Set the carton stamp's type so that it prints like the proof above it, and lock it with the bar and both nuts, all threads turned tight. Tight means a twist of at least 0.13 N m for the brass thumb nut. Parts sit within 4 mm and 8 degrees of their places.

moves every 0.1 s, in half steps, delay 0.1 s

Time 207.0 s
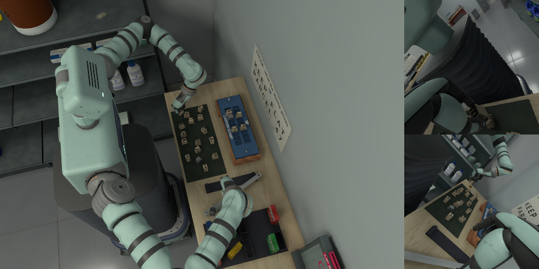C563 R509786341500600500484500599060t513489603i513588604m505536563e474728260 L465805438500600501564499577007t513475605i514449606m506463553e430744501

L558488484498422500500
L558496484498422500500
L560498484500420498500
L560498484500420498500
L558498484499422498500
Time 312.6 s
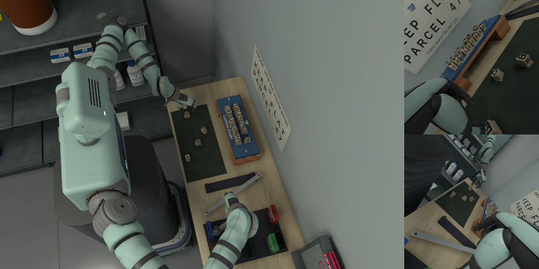C563 R512786326500600500485500599060t513489603i513588604m505536563e476728246 L470816444500600500400500499017t512481604i513440606m505463562e403739496

L490504506
hold
hold
hold
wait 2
L500498498
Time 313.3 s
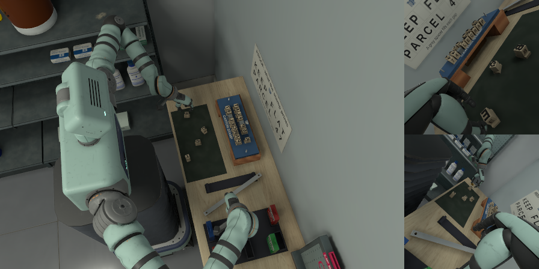C563 R513786326500600500485500599060t513489603i513588604m505536563e476728246 L469817446500600500400500498017t512481604i513440606m505463562e402738496

L501498496
hold
hold
hold
L498500500
L500506500
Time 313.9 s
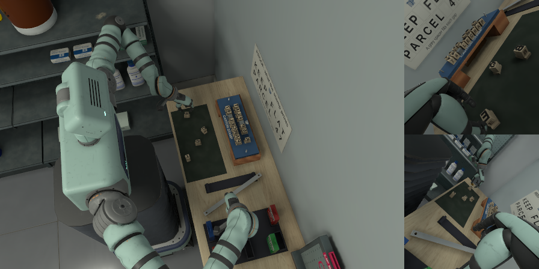C563 R513786326500600500485500599060t513489603i513588604m505536563e476728246 L469817445500600500400500498017t512481604i513440606m505463562e403739496

L500514498
L500522498
L499524498
L499522498t501498500i500503500
L498516500t501495500i500506500
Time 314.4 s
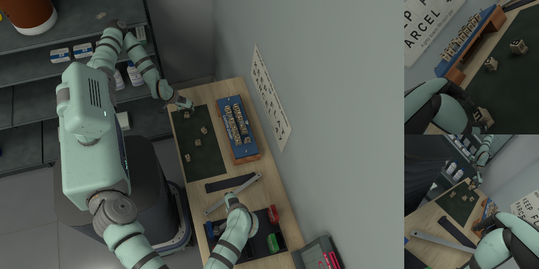C563 R513786326500600500485500599060t513489603i513588604m505536563e476728246 L469823445500600500400500498017t512481604i513440606m505463562e403743495

L498508500t500495500
L498502501t500496500i500506500
Lt499496500i500506500
L498498500t500497500i501506500
Lt500499500i500504499
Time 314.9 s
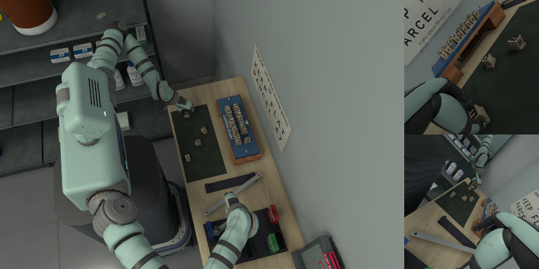C563 R513786326500600500485500599060t513489603i513588604m505536563e476728246 L469825445500600500400500498008t513476605i513448606m505463562e403745495

Lt501494498i501507497m500500499
Lt501490497i501510496m500500497
Lt501489497
Lt501488497i502510497m500500497
L498492500t501489497m500500497
L498486500e505484503
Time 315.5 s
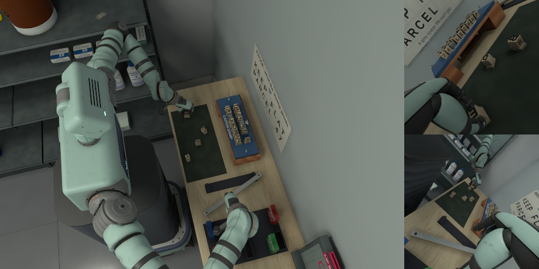C563 R513786326500600500485500599060t513489603i513588604m505536563e476728246 L469825445500600500400500498007t513475604i513449605m506463559e403745495

L500472500m500500497
L502452499
L510436492
L525426483500498500500i501511496m500500498
L545430474500496500500
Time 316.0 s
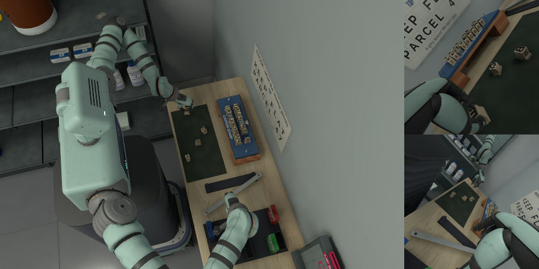C563 R512786326500600500485500599060t513489603i513588604m505536563e476728246 L471813444500600500400500498007t513475604i514449605m506463556e406737496

L567442463500494500500
L581458454500492500500m500499498
L588476451500490500500
L588488449500490498500
L589494447499490498500e598532454
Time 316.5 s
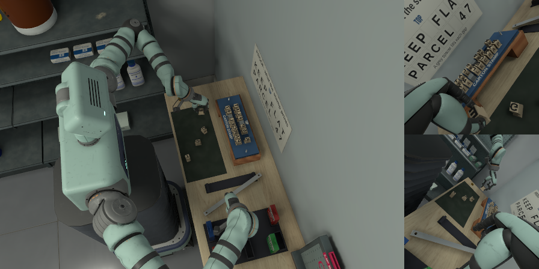C563 R513786326500600500485500599060t513489603i513588604m505536563e476728246 L492802433499600500400499491007t513475604i513449605m506462553e429744489

L591496448499490498500
L591496448500490498500
L588496449500490498500
L588498449500490498500
L583498454500492498500
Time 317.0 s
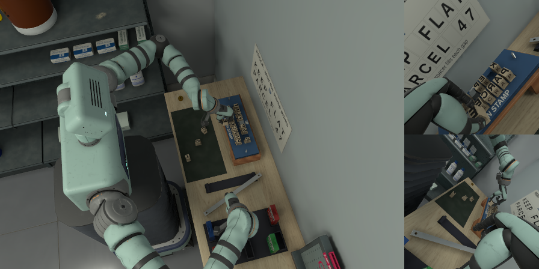C563 R513786326500600500485500599060t513489603i513588604m505536563e476728246 L517802418499600500402499481007t513475604i513449605m506462553e452750473

L573498460500492498500
L557498470
L535498482499496498500
L516498492
L504498499
